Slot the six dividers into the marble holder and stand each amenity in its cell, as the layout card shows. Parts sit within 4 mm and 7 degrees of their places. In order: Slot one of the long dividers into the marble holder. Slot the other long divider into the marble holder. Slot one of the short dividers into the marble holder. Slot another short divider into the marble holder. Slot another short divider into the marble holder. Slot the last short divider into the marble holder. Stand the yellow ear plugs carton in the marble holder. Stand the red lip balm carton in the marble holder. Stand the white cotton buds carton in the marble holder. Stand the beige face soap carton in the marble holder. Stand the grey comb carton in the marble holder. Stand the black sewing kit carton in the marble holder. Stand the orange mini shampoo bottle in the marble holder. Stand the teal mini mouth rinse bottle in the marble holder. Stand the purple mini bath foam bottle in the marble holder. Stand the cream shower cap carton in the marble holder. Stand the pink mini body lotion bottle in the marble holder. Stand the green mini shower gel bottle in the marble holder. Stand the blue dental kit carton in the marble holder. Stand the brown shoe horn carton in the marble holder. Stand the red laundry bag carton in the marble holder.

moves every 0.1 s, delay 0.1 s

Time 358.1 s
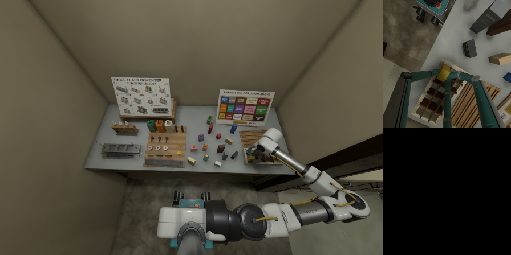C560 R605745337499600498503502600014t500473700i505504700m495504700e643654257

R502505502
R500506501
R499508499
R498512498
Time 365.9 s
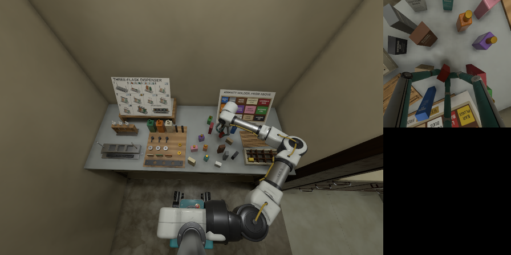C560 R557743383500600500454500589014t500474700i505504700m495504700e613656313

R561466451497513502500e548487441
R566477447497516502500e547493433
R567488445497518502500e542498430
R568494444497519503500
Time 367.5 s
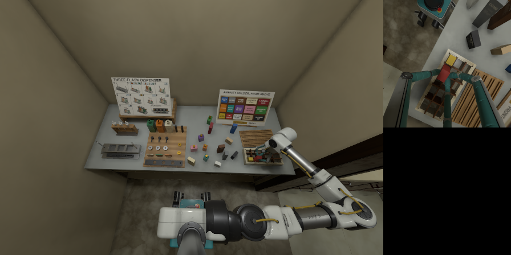C560 R616743336490599496504504600014t500474700i505504700m495504700e643653250

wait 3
R499500499501499501500
R499502499502499501500
R499503499
R500503499
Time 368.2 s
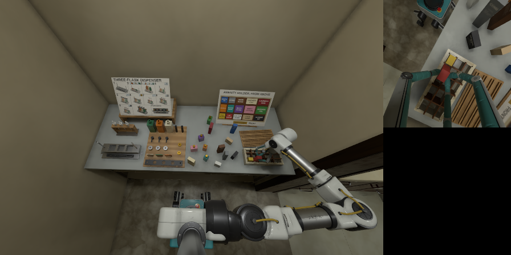C560 R616743336489599498503503600014t500474700i505504700m495504700e643653250

R501502499
R501501500
R500501501500500499500
R498502501500500498500
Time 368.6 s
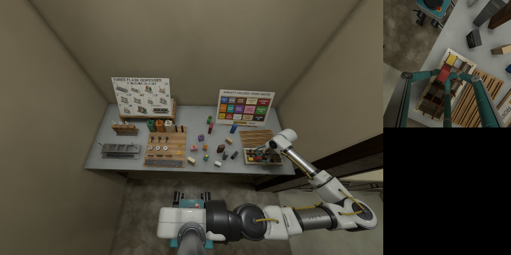C560 R616744336489599498503502600014t500474700i505504700m495504700e643653249

R496504502500500496500
R494505501500500494500
R493506501500500494500
R493507500500500494500
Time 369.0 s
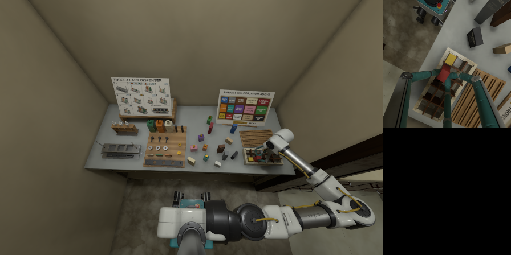C560 R616746337494600498503502600014t500474700i505504700m495504700e643654251

R494512499500500495500
R496515498
R498517498
R499515498
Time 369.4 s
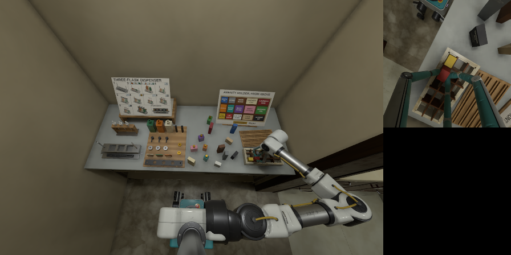C560 R615751337499600497503503600014t500474700i505504700m495504700e643654254

R499510498
hold
hold
hold
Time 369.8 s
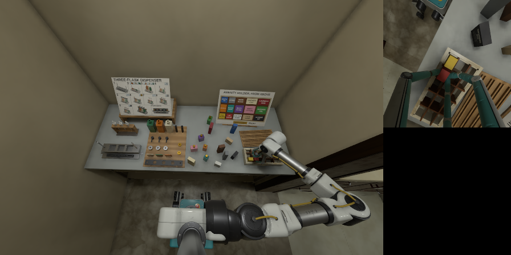C560 R615754337499600498503502600014t500474700i505504700m495504700e643655255

Rt500488499i508505499m492505499
Ri507504498m493504498
Rt500487500i507504498m493504498
Rt500496501i508504501m492504501
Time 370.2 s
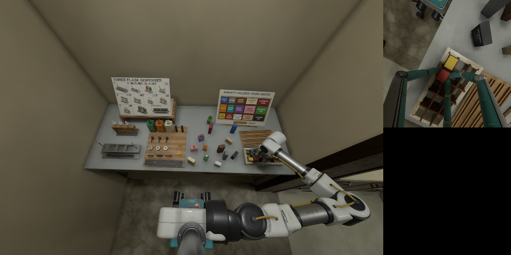C560 R615754337499600498503503600030t500463699i511508698m489508698e643655254

Rt500503501m494503502
Rt500506500i503501502m497501502
hold
hold
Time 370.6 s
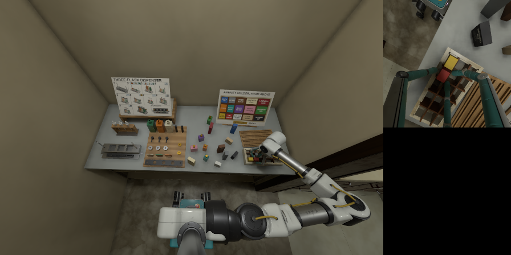C560 R615754337499600498503502600037t500465700i517511699m483510700e643655254

Rt500501500
hold
Ri501500500
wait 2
R498487499
R494474499
R482458498500501500500
R466451495500503500500
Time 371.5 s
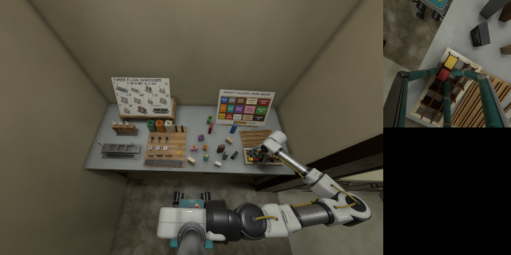C560 R614751337499600498503502600036t500466700i518510700m483510700e643655253

R449454494500506499500
R435463493500510499500
R426476492500513499500e497496529
R421486491500515500500e494497536
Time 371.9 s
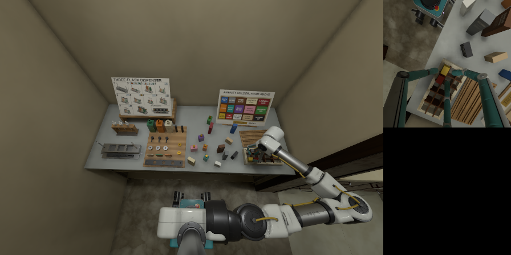C560 R600737336500600499509501600036t500466700i518510700m483510700e643653256

R420494491500515500500e492496542
R423500491500515500500
R442502493500512500500
R463503495
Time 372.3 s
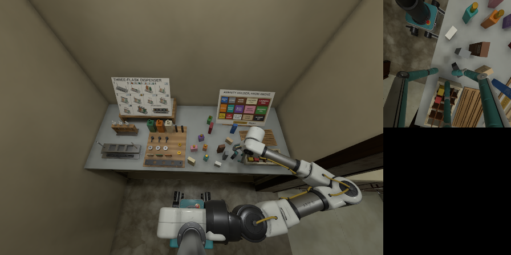C560 R575733333500600499526501597036t500466700i518510700m483510700e640652271

R480503496500504501500
R487502496
R488502497501502500500
R488502498501502500500
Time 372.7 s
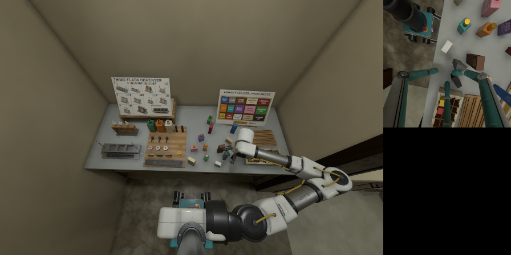C560 R565735331500600499532501595036t500466700i518510700m483510700e638652278

R488502499500502500500
R488503498500502500500
R488503498500502500500
R488503498500502500500
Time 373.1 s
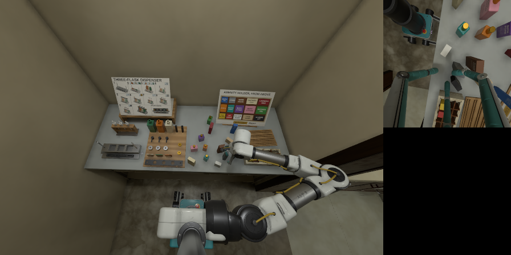C560 R562736331500600499534501594036t500466700i518510700m483510700e636653281

R488502498500502500500
R487502498e497513505
R486502499e496530504
R487503499500502500500e496545500
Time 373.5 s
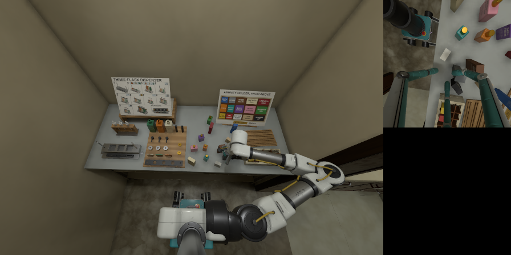C560 R558737331500600499536501593036t500466700i518510700m483510700e635654284

R482516497500503500500e492551503
R473532496501505500500
R473539495
R480536497
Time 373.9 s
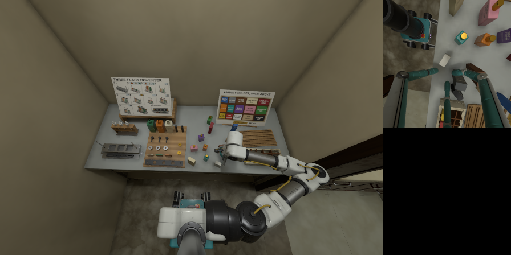C560 R552742330500600499539501592036t500466700i518510700m483510700e632669287

R491524498
hold
hold
hold
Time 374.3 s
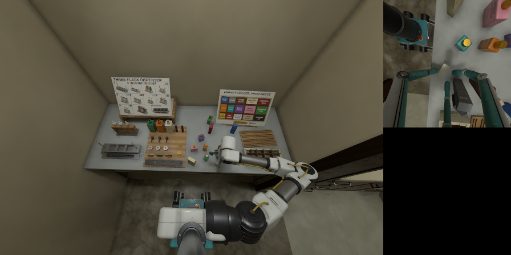C560 R548751330500600499541500591036t500466700i518510700m483510700e629676289

hold
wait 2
R497506498
R496513498
R497517498
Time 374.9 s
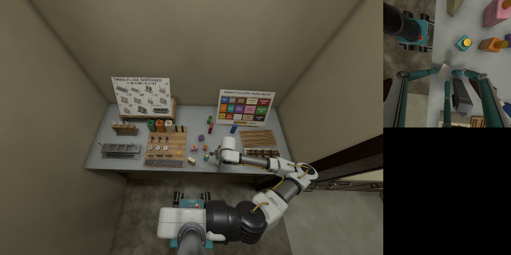C560 R548752330500600500541500591036t500466700i518510700m483510700e629677289

R498514499
R499509499
hold
hold
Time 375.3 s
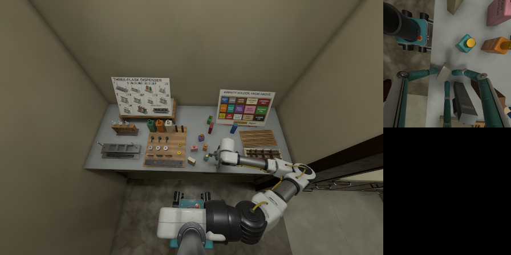C560 R547757329500600500541500591036t500466700i518510700m483510700e628679288

hold
hold
Rt500509500i491495500m509494500
hold
Ri491495500m509495500
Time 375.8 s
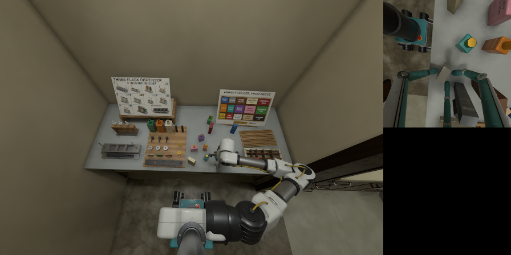C560 R547758329500600500541500591031t500469700i515509700m486509700e628679288

Rt500504499i492495499m508495499
Rt500507499i491493499m510493498
Rt500509499i491492498m510491497
Rt500512498i491491497m509490496
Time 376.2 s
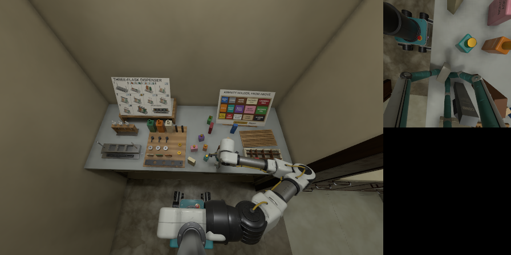C560 R547758329500600500541500591016t500473700i506505700m494505700e628679288

Rt500514497i492490496m508489495
Rt500517496i493490495m506490495
hold
hold
hold
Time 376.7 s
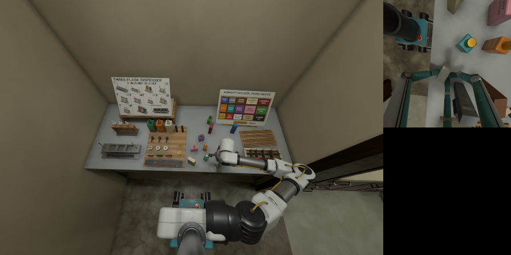C560 R547757329500600500541500591014t500473700i505504700m495504700e628679288

R499488500
R499475502
R498454506
R498437509
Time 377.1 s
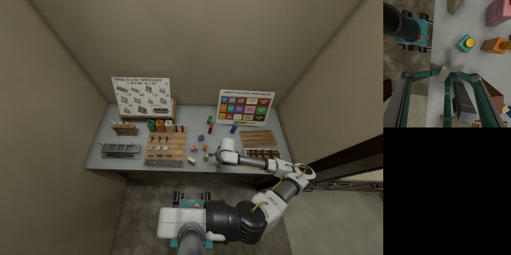C560 R547755329500600500541500591014t500473700i505504700m495504700e628678288

R499425511e503465511
R503421512
R519430512500498500500
R538445511499496501500
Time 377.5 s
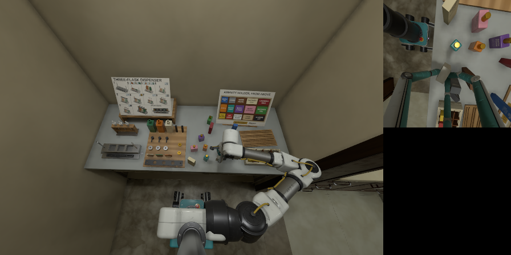C560 R548733333500600500541500591014t500473700i505504700m495504700e629668292

R559467508499494501500
R574483505499492502500
R582495503500490502500
R585500501500488502500
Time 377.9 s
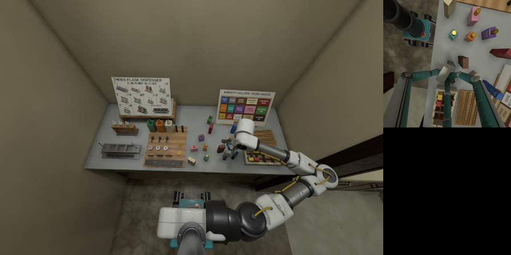C560 R564719337498600500535501594014t500473700i505504700m495504700e636660281

R585503500500487502500
R585505498499487502500
R585506496499488502500
R584508495499488502500
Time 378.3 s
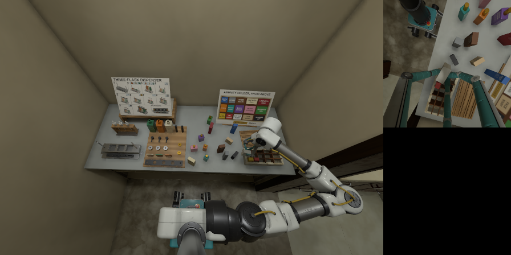C560 R592720338495600498522503598014t500473700i505504700m495504700e642655260

R580516494500489501500
R571527494500490501500
R551541496500493500500
R531550497500495500500
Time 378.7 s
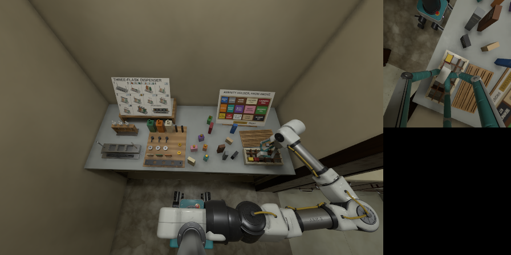C560 R619725336492600497509504599014t500473700i505504700m495504700e643651249

R513546498
R504534499
R500518499
hold
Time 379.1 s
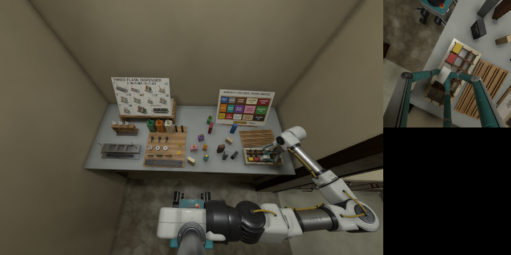C560 R627740336492600496505505600014t500473700i505504700m495504700e643653248

hold
hold
R498499499
hold
hold
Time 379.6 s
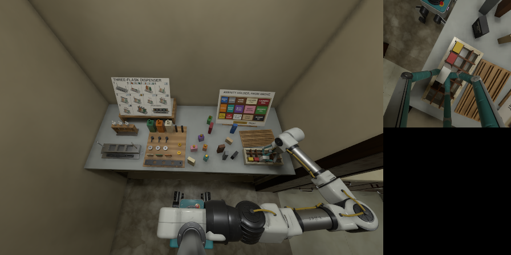C560 R627743336492600496505504600014t500473700i505504700m495504700e643653248

hold
R498500498501499500500
R498502498502499501500
R499503498
R501502498
R502501499
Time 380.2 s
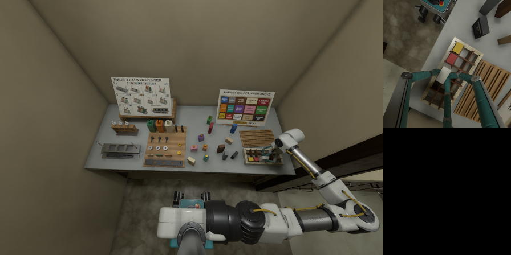C560 R627744336492600497504503600014t500473700i505504700m495504700e643653248

R502501499
R500501500500500499500
R499502501500500498500
R496504502500500497500
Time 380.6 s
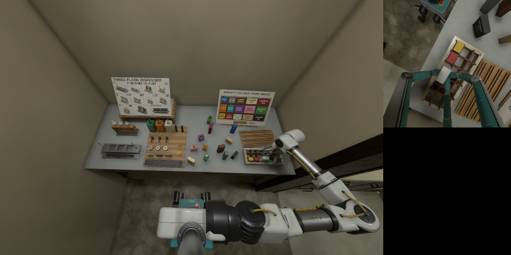C560 R628745336492600498504503600014t500473700i505504700m495504700e643653247

R495505502500500496500
R494506501500500495500
R494508500500500495500
R496512499
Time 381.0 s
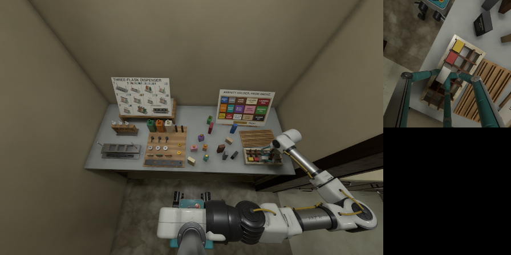C560 R627746336495600498504503600014t500473700i505504700m495504700e643654249

R497516498
R498516498500500499500
R499515498
R499509498
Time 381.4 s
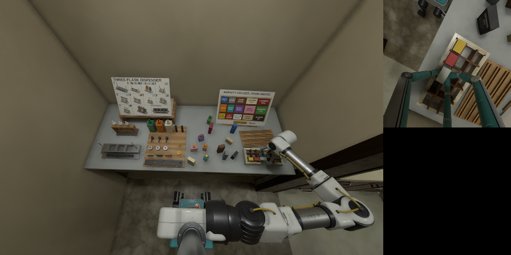C560 R626751336498600497504503600014t500473700i505504700m495504700e643655250

hold
R499500499
hold
hold
Rt500488499i508505499m492505499
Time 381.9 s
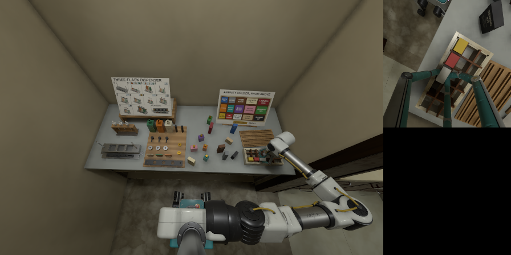C560 R626754336499600497504503600014t500473700i505504700m495504700e643656251

Rt500489499i507504498m493504498
Rt500488500i507504498m493504498
Rt500496501i508505501m492504501
Rt500502500i506503502m495503502
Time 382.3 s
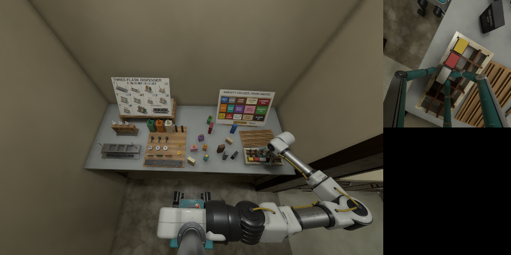C560 R626754336499600497504503600033t500461700i512508698m487508697e643656251

Rt500505500i503501502m497501502
Rt500505499
hold
Rt500501500
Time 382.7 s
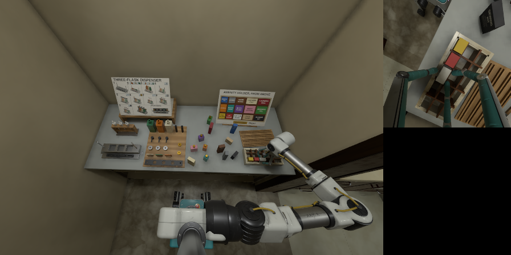C560 R626754336499600497504503600036t500466699i517510700m483510700e643656251

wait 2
R496488501
R491476505
R476467517500505500500
R460467529500510499500e497508529
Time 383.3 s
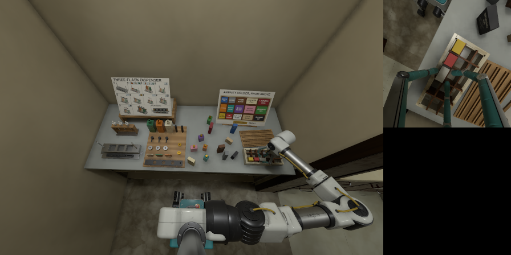C560 R625750337499600498504502600036t500466700i517510700m483510700e643655251

R446474539500517499500
R440481546500522499500
R437489547501527499500
R435495548501529499500
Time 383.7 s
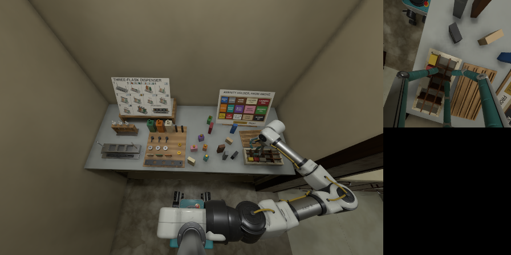C560 R608742350499600498524502597036t500466700i517510700m483510700e641659263

R434500548501529499500
R435504548501528499500e470520562
R439512545501525499500e468519556
R445520540501520499500
